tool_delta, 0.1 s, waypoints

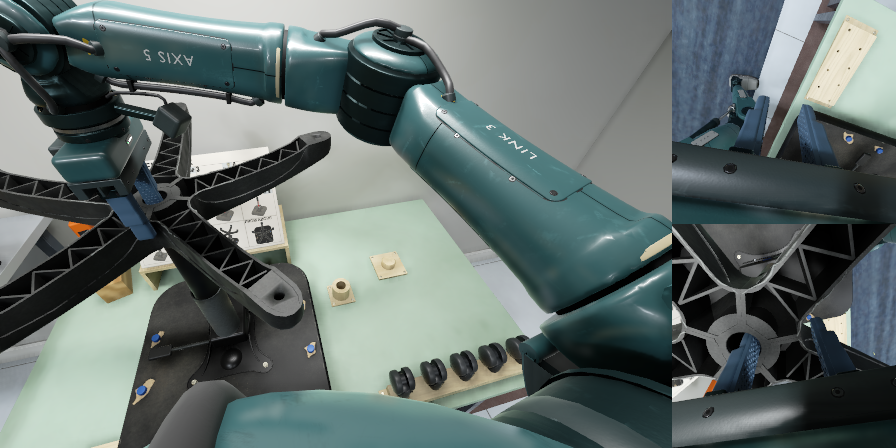R -252 252 282, -2 100 2, 24 2 -97, 51. L -501 434 -107, 0 100 0, -38 0 92, 30. Base. Head -22 44. Camera 769, 0 69 72, 100 0 0

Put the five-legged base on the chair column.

R499499506501500500490 L500500500500500501500 B500500500 E501500
